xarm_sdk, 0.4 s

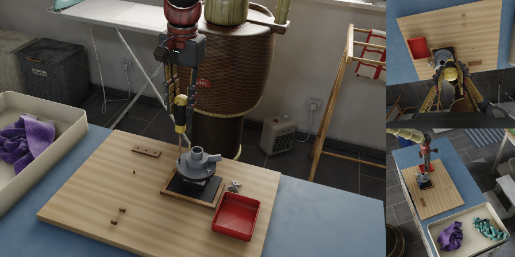R 626 127 286, -2 0 -100, -2 -100 0, 31. Camera 1292 458 759, -74 -33 -59, -44 90 4
arm.set_servo_cartesian([625.9, 127.1, 285.8, -179.9, 1.1, -1.1])
arm.set_gripper_position(199)

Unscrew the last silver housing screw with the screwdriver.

arm.set_servo_cartesian([626.2, 127.4, 301.0, -180.5, 0.7, -2.2])
arm.set_gripper_position(1)
